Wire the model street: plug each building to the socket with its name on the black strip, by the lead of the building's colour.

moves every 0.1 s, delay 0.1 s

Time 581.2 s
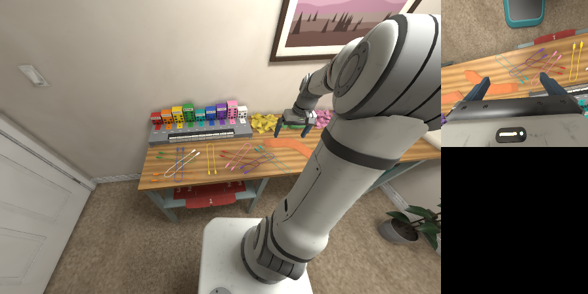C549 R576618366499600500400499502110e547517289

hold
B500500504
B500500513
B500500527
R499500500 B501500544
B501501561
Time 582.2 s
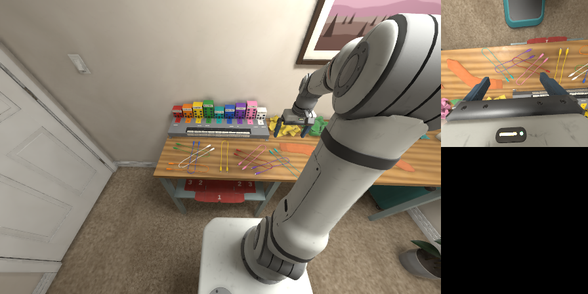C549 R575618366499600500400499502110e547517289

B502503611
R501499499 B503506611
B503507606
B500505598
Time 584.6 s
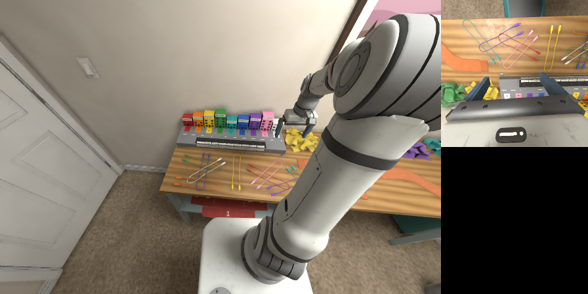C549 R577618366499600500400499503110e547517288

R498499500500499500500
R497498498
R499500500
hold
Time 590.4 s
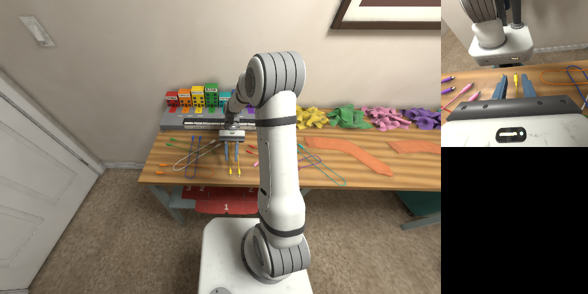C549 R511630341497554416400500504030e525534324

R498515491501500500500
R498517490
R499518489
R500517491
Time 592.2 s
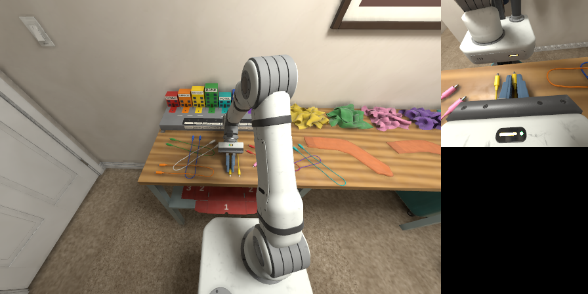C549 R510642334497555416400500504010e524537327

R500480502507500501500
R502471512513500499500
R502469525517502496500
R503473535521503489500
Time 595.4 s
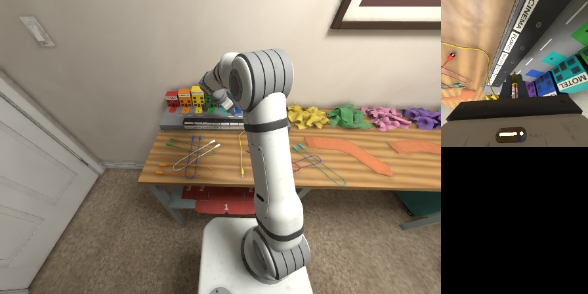C549 R517621413549583527451501587010e517532318

R502513497
R502516498
R501513499
R500510500
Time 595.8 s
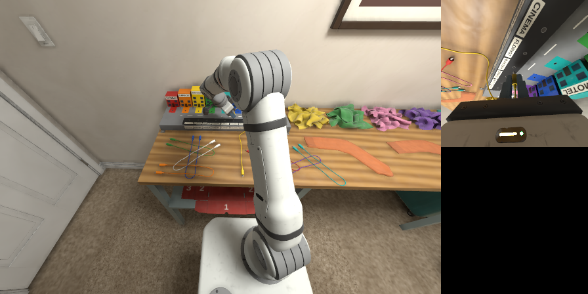C549 R517627412549583526451501587010e517533320

R500507500
R500507500
R500509499
R500511499
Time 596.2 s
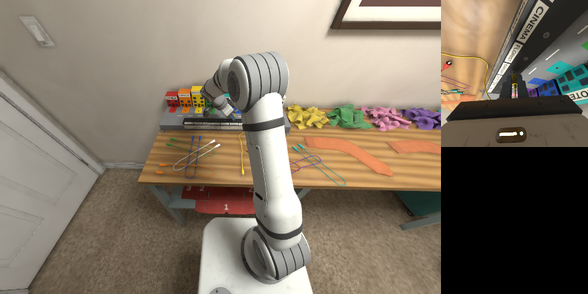C549 R517630412549583527451500587010e516534321

R500513500
R500514500
R500515500
R500512500
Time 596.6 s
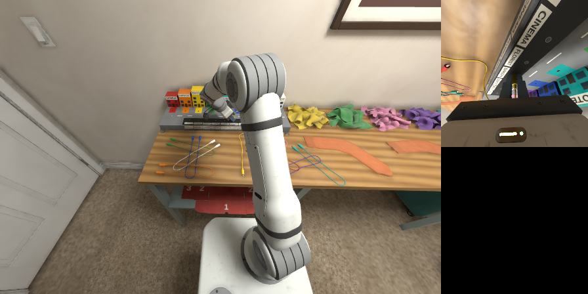C549 R517631413550582528451500587010e516535322

R500511500
R500505500
R500500500
R500499500
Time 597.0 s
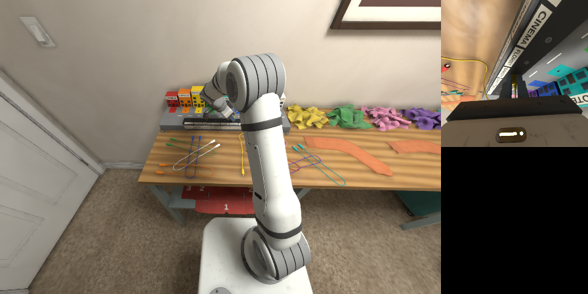C549 R517631412549583527451501587010e516535322

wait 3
R500498500
hold
hold
R500498500500500500516
R499498500
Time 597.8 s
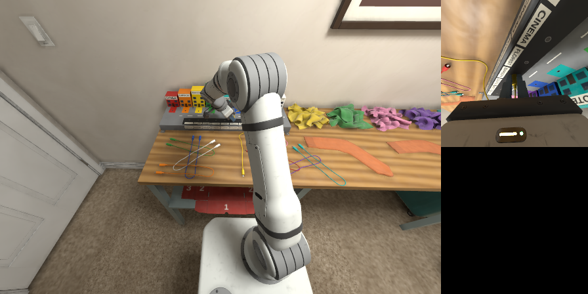C549 R517631412548583526451501587010e516535321

R495490497
R489482493
R483471489
R480465485499500500500
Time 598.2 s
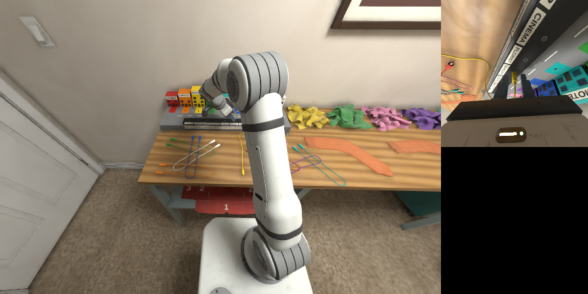C549 R514626410548583526451501587026e515532318

R485469476494497503500
R494481466488494507504
R504494461482490511500
R508502459477487514500
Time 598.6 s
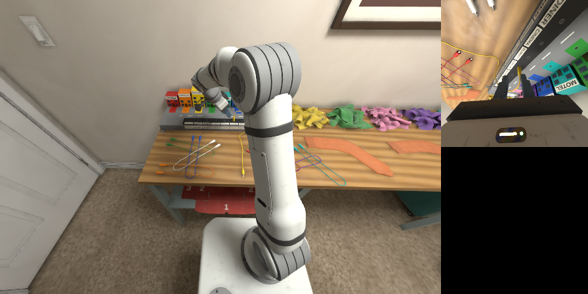C549 R510615398539590517444509582030e519526308

R511506460473485516500
R511508460471485517500
R511508460471485517500
R511509459471485517500
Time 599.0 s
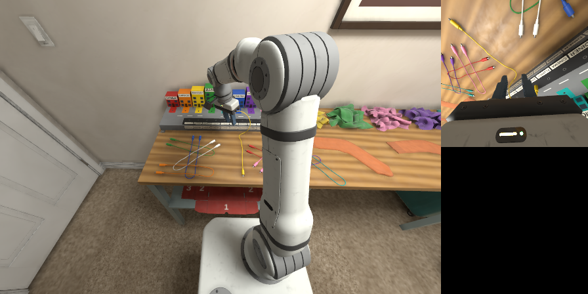C549 R513617383519598491427520565030e526524306

R511508459472485518500
R510509460472485518500
R510509460471484517500
R510509460471484517500
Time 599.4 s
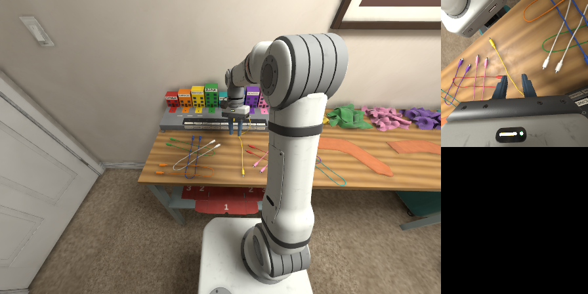C549 R517620366500590455410520539030e530526312

R511510459471485517500
R511511459473485516500
R511516458477487513500
R510520458482490510500
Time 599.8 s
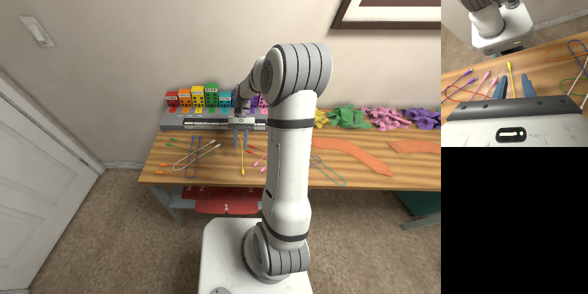C549 R522625349495565424401506512030e532531320

R507522469490495506500
R503521485
R501513495
hold
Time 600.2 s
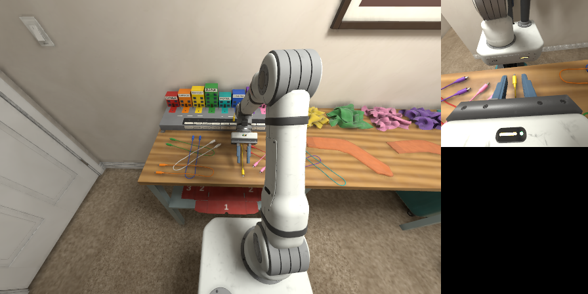C549 R524633338496555416400500505030e532534324

R500500500
hold
hold
hold
R500506497
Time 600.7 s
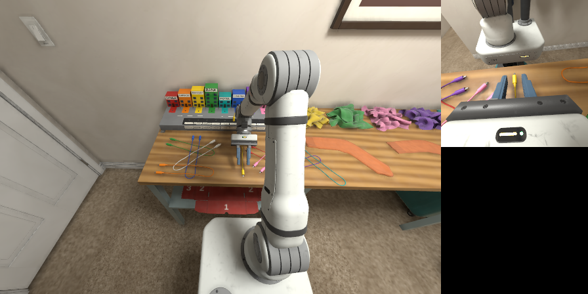C549 R524634338496555417400500505030e532534324

R500512494
R500516491499500500500
R500516490
R500514492
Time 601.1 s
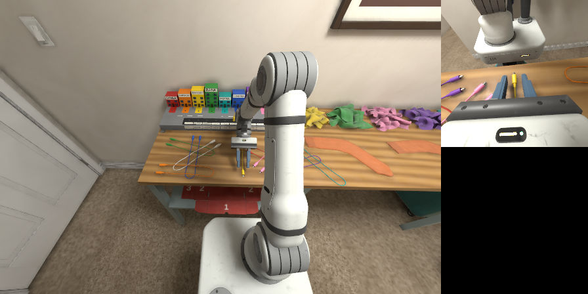C549 R524639336496554416400500505030e532535326

R500510495
R500505497
hold
R500501499500500500470
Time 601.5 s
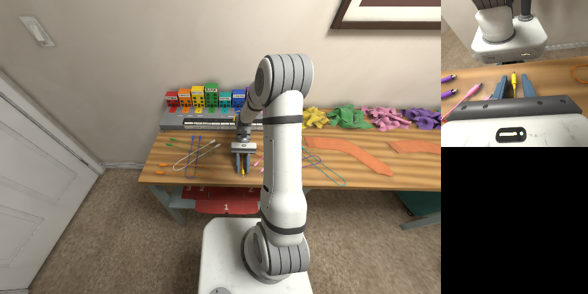C549 R524642334496554416400500505030e531536327

hold
hold
hold
hold
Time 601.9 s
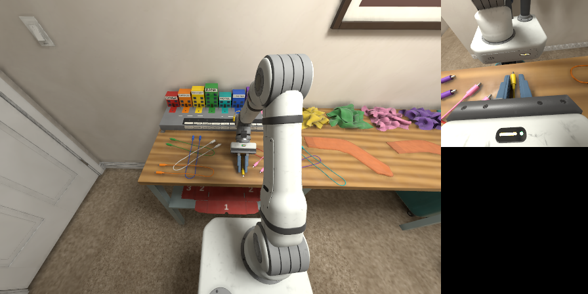C549 R524642334495554416400500506012e532536327

hold
hold
hold
R500491504
R498481510
